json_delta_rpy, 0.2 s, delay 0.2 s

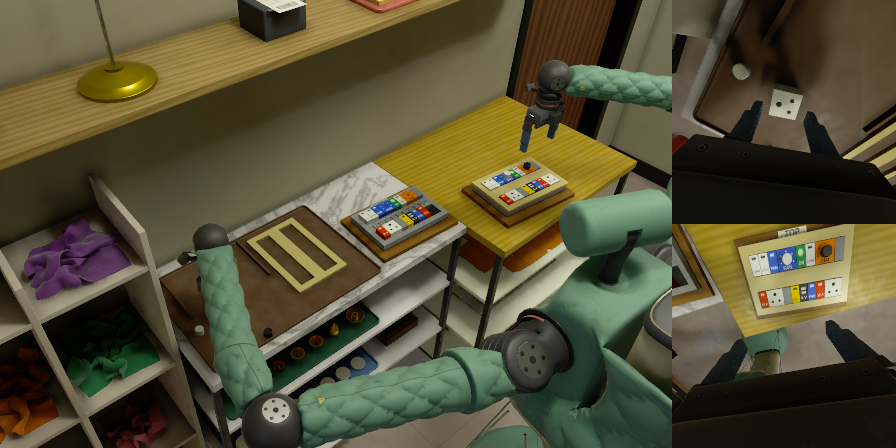R 539 -346 1105, 0 0 -100, 0 -100 0, 110. L 697 639 914, 0 0 -100, 48 -88 0, 59. Base. Camera -345 1020 2130, 61 -44 -67, -58 -81 0

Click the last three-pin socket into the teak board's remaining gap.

{"left": {"position": {"x": 0.1, "y": -0.9, "z": -5.4}}}
